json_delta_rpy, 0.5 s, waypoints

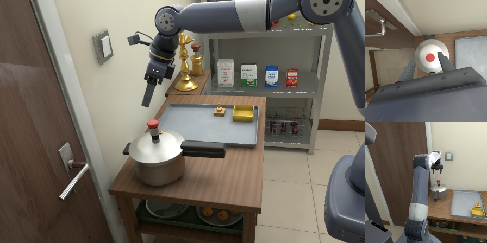R 664 171 1127, 37 20 -91, 47 -88 0, 60. Base. Camera 167 746 1486, 48 -71 -52, -86 -51 -10

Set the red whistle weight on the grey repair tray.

{"arm": {"position": {"x": 4.8, "y": -3.2, "z": -96.2}, "rotation": {"roll": -0.1, "pitch": -0.3, "yaw": -0.5}}, "base": {"forward": 0.1, "left": -0.1, "turn_left": 0.0}}
